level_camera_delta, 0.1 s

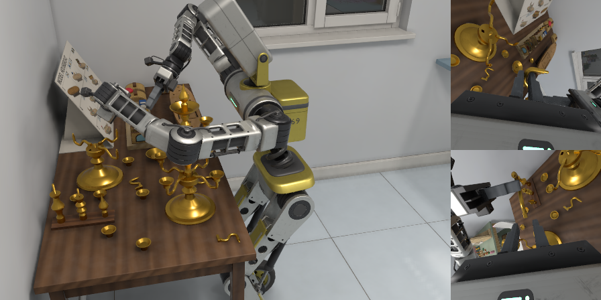R -257 632 1418, -48 68 -55, -6 61 79, 28. L -355 644 1392, -7 61 79, 55 -64 54, 10. Base. Camera 1743, 0 50 87, 100 1 0

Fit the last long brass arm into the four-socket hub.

R500500500 L500499500500499500490
